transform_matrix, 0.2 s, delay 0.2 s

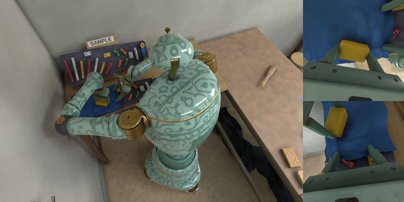R 448 117 87, 25 64 -73, 91 -42 -5, 79. L 458 215 109, 6 6 -100, -79 -61 -9, 72. Base. Camera -275 400 1120, 43 -34 -84, -68 -74 -5
right matrix: 0.334 0.908 0.253 0.448 0.649 -0.416 0.637 0.117 0.684 -0.049 -0.728 0.087; gripper: 0.079
left matrix: 0.610 -0.790 0.061 0.458 -0.792 -0.607 0.064 0.215 -0.014 -0.087 -0.996 0.109; gripper: 0.072
base: 0.000 0.000 0.000

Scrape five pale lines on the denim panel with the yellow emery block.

right matrix: 0.339 0.908 0.248 0.448 0.675 -0.418 0.608 0.116 0.656 -0.039 -0.754 0.068
left matrix: 0.610 -0.790 0.060 0.461 -0.792 -0.607 0.063 0.216 -0.014 -0.086 -0.996 0.109; gripper: 0.062
